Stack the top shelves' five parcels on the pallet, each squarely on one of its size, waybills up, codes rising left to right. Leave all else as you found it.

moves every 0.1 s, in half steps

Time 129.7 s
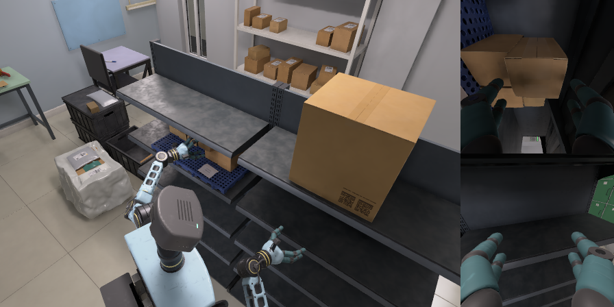C541 R561749405578521559559504420104t518440631i519560632m481560632r481440631e530765302 L463742547584501555501400501096t518556631i519443632m481443632r481556631e401752443

L508496499502456499500t500494500i500510500m500510499r500491500e466502468
L508494499502458499500i500504500m500503500r500496500e455484479
L506492498502462499500t500496500i500504500m500504500r500496500e450468494
L504492494503476497500t500498500i500502500m500503500r500497500e465472499
Lt500491500i500513500m500515500r500486500e482482503
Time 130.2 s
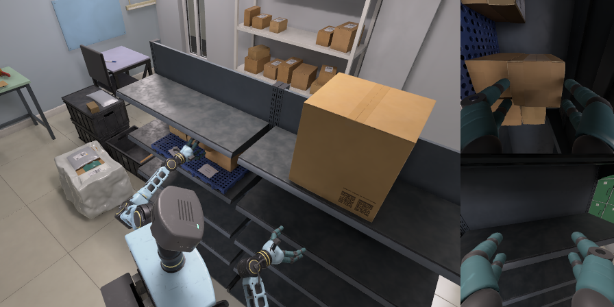C541 R561749405578521559559504420104t518440631i519560632m481560632r481440631e530765302 L464742548566501575501400501082t518549631i519451631m481450631r481549631e393749439

Lt500497500i500504500m500504500r500495500
Lt500490500i500515500m500514500r500485500
Lt500496500i500504500m500503500r500498500
Lt500496500
Lt500493499i500509499m500510499r500492499
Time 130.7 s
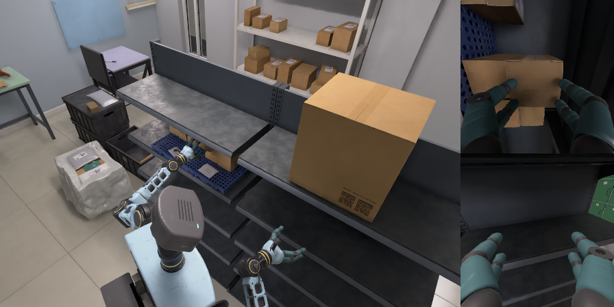C541 R561749405578521559560504420104t518440631i519560632m481560632r481440631e530765302 L464741548564499576499400499061t519540631i519462632m481462632r481537631e392748439

L501496497t500499500i500499500m500499500r500501500
L507498508
L518498519t500503500i500495500m500495500
L526498528
L531498535
